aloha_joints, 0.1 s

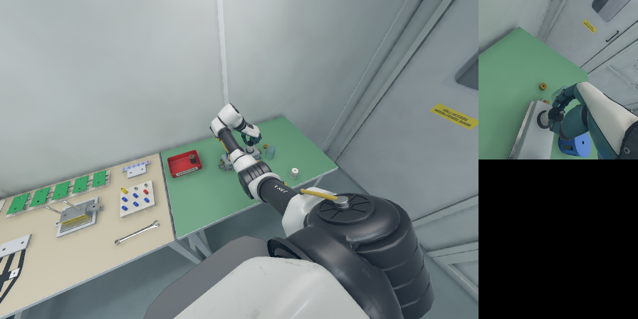R joints 42 11 53 -29 -103 98, 526 -436 116, 1 -1 -100, -35 -94 0, 25, tips 17 27 124, 24 66 125, 6 68 125, -10 43 56, -22 41 51. Torso joints 453. Base. Head -34 50. Camera 58 -48 701, 53 -36 -77, -56 -83 0
[0.736, 0.185, 0.933, -0.510, -1.792, 1.719, 0.26, 0.017, 0.027, 0.124, 0.024, 0.066, 0.125, 0.006, 0.068, 0.125, -0.010, 0.043, 0.056, -0.022, 0.041, 0.051, 0.453, 0.000, 0.000, 0.000, -0.597, 0.874]

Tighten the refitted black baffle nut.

[0.857, 0.180, 0.722, -0.475, -1.861, 1.948, 0.11, 0.017, 0.031, 0.123, 0.024, 0.064, 0.124, 0.006, 0.065, 0.124, -0.010, 0.043, 0.056, -0.022, 0.041, 0.051, 0.453, 0.000, 0.000, 0.000, -0.597, 0.874]
